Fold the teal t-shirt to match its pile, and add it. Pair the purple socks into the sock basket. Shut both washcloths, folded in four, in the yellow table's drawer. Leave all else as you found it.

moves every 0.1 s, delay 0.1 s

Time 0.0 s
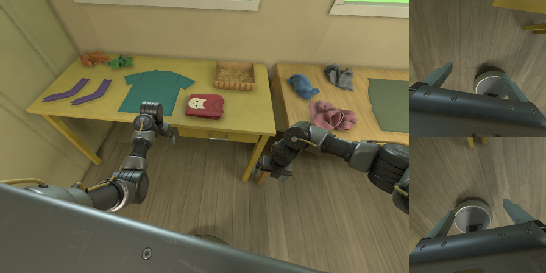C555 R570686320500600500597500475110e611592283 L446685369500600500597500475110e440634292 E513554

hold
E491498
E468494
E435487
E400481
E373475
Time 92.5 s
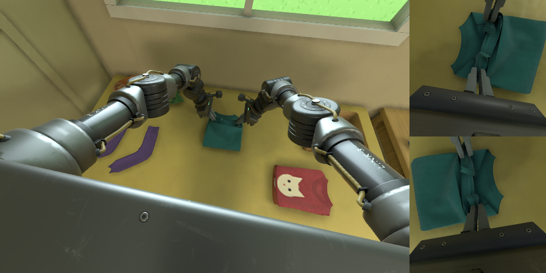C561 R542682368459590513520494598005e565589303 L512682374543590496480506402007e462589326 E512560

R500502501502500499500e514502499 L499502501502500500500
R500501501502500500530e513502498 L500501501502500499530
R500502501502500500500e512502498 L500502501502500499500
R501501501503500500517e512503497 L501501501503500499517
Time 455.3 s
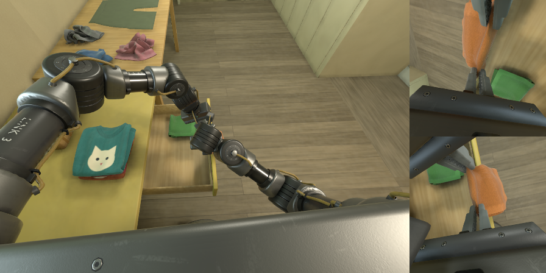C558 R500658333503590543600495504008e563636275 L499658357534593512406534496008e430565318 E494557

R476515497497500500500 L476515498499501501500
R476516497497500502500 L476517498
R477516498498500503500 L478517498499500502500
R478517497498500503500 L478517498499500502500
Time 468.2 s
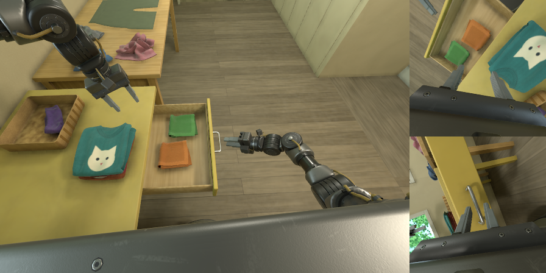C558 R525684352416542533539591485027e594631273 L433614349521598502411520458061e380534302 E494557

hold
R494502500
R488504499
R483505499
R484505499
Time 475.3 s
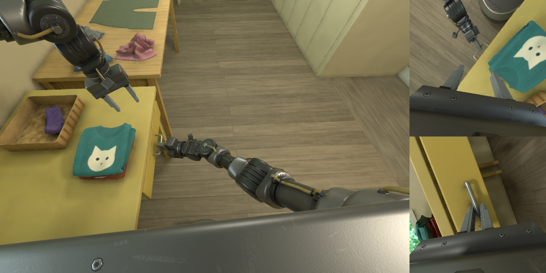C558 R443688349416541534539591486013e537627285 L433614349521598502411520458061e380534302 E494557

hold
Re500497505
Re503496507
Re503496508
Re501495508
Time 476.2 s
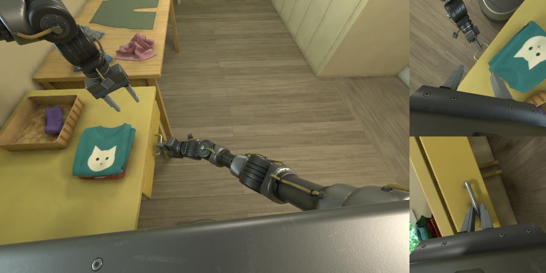C558 R442688349416541534539591486013e540626288 L433614349521598502411519458061e379534302 E494557

R488501498
R487501498
R487501498
R487501498
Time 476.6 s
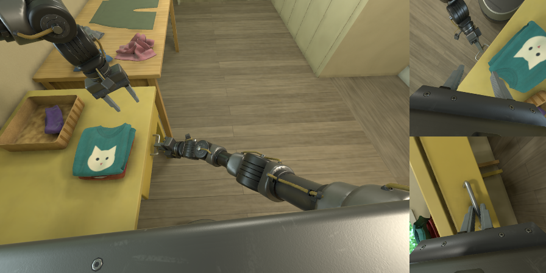C558 R440688349416541534539591486013e537624289 L433614349521598502411519458061e379534302 E494557

R487501498
R487501498
R488501498
R490501498
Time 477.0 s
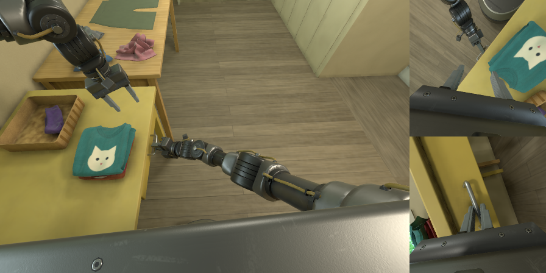C558 R437688349416541534539591486013e533622289 L433614349521598502411519458061e379534302 E494557

R490501498
hold
hold
R491501498
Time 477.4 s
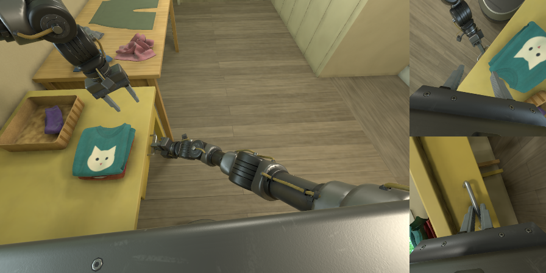C558 R436688349416542534539591486013e531621290 L433614349520598502411519458061e379534302 E494557

hold
R492501498
R495501498
R499501499498500500508
R500501499
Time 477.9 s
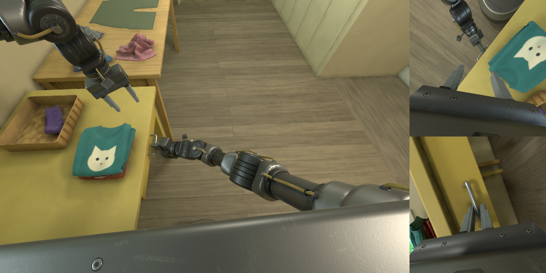C558 R436688349416542534539591486013e532622289 L433614349521598502411519458061e379534302 E494557

R500501499498501500510 L499500500
R500501499499501500506
R500499500500500500505 L501500500
hold
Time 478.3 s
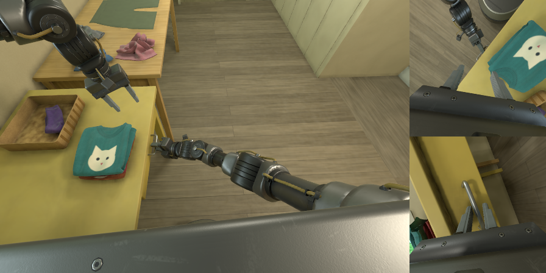C558 R437688349416542534539591484023e533622289 L433614349521598502411520458061e380534302 E494557

hold
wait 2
R500500499 L499500500
hold
hold
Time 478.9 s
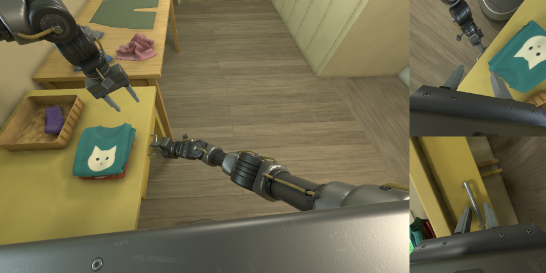C558 R437688349416542534539591485028e533622289 L433614349521598502411520458061e380534302 E494557

hold
R503498498
R508496496499500500503
R514493494
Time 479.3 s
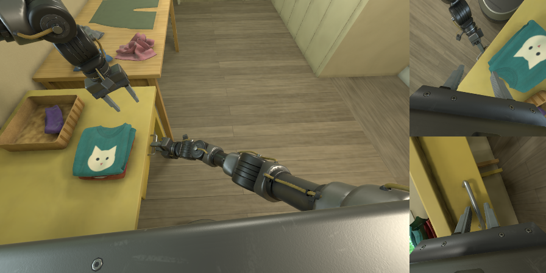C558 R438687348416542534539591485028e534623289 L433614349521598502411520458061e380534302 E494557

R518491494500500500506
R522490493502500499500
R525489493503499497507
R531485492505499494500e546509497
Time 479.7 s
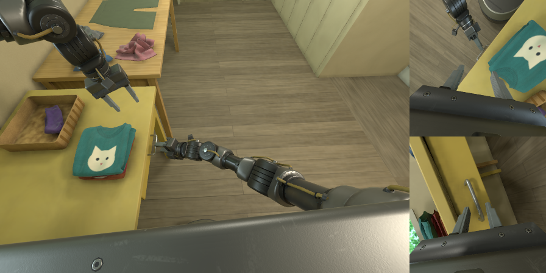C558 R445684345416543534540590485041e546628286 L433614349521598502411520458061e380534302 E494557

R537482491506499492506e551506498
R540481490506499492500e550503496
R541480490506499493505e547500495 L501499499
R539479492506499494500e544497496
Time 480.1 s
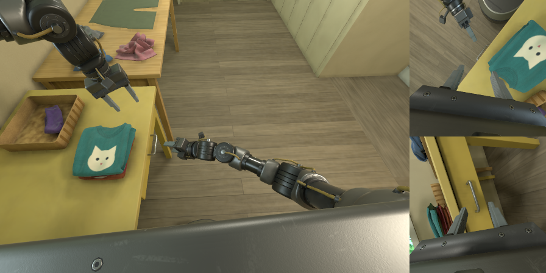C558 R460677342421549537550586493053e566631284 L433614349521598502411520458061e380534302 E494557

R540479492505499494505e543495497
R540479493505499494500e542493498
R540480493505499494504
R540479494505499493500
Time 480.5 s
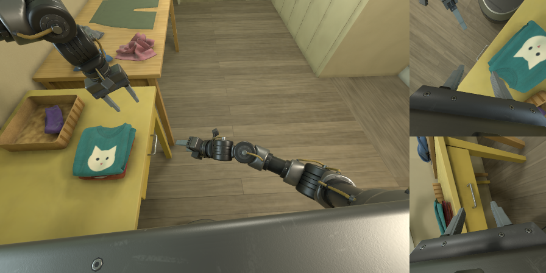C558 R477668338425553540558581499062e584629282 L433614349521598502411520458061e380534302 E494557

R540478494506499492504
R539477496506499491500
R540477496506500490504
R539477497506500490500e532479505
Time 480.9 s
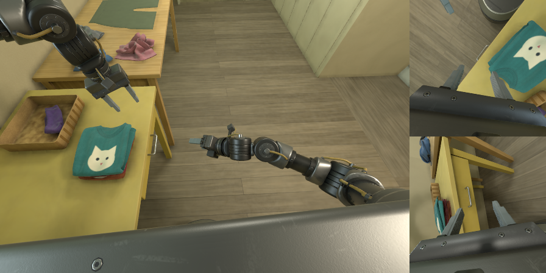C558 R493659336432559543567574506070e599624281 L433614349521598502411520458061e380534302 E494557

R539476496506500490504e532477505
R539476497506500490500e530475506 L500500500
R539475497506501490504
R539475498506501490500
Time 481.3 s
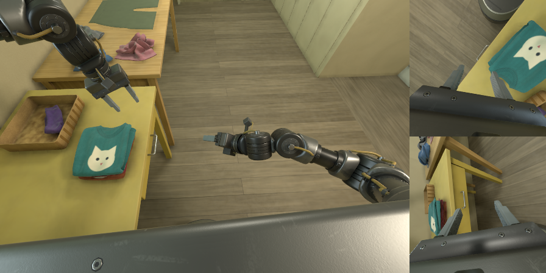C558 R509650334441564549577563512078e612615283 L433614349521598502411520458061e380534302 E494557

R537475498506500490500
R531479499505500492500
R523485499504500494500
R512492500
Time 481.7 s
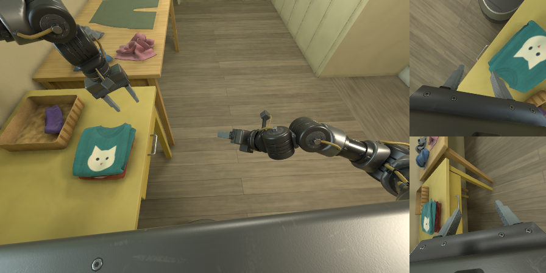C558 R523640333449567554584552515078e622605285 L433614349521598502411520458061e380534302 E494557

R504497500500500498503
hold
hold
hold
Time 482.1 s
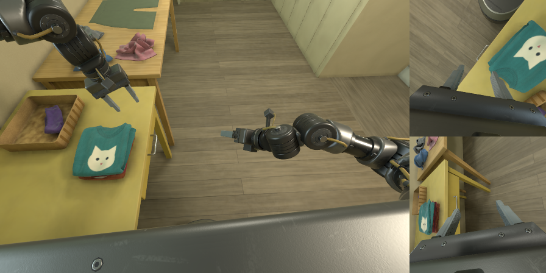C558 R525639333451568555586549516081e624601286 L433614349521598502411520458061e380534302 E494557

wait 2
L503495496500500500503
L507489491500499500510
L512482485500498500500e501481496
L516478480499497500510e501477495
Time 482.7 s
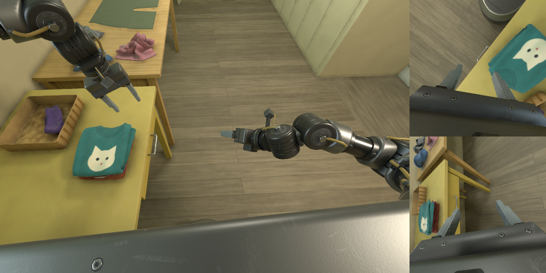C558 R525639333451568555586549516081e624601286 L435611346521598502412520457071e380533301 E494557

L518475478499497500500e501479495
L518475478499497500508
L517476479499497500500e502482495
L517477479499497500503e505475494
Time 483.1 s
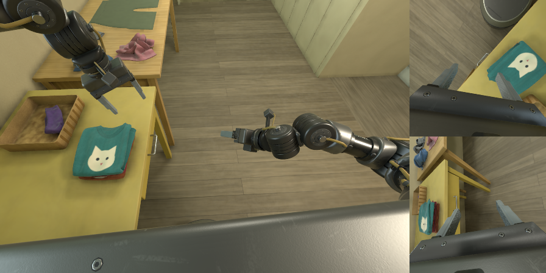C558 R525639333451568555586549516081e624602286 L442602338520598502414519453087e379525299 E494557

L514480482499498500500e505478495
L511485487e503487497
L506492493499499499500e502496499
hold
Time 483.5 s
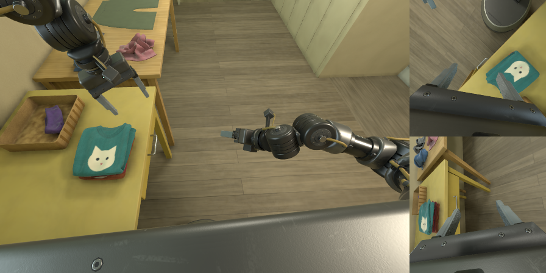C558 R525639333451568555585549516081e623602286 L447594331520598502415519451090e381517298 E494557

hold
hold
hold
hold
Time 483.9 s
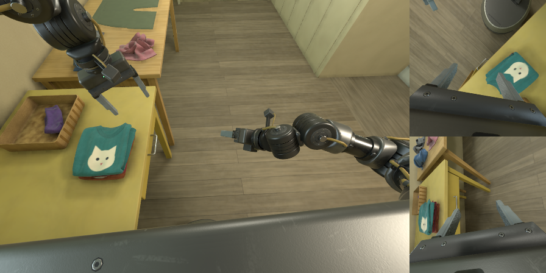C558 R525639333451568555586549516081e624601286 L447594331521598502415519450090e381517297 E494557

hold
hold
hold
hold
